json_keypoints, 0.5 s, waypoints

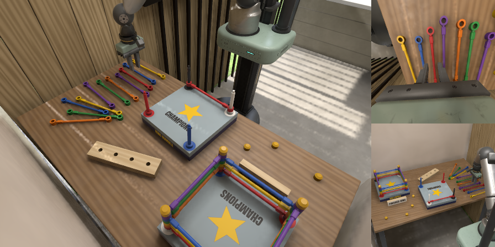R 555 -219 85, 0 0 -100, 100 -1 0, 24. Base. Camera 1035 531 654, -49 -46 -74, -67 74 -2
{"arm": {"points": [555.6, -219.4, 205.4, 533.4, -219.2, 85.5, 577.0, -219.7, 85.3]}, "base": [0.0, 0.0, 0.000]}

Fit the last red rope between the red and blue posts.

{"arm": {"points": [555.1, -219.7, 133.3, 532.8, -219.2, 13.4, 576.4, -219.4, 13.2]}, "base": [0.0, 0.2, 0.000]}
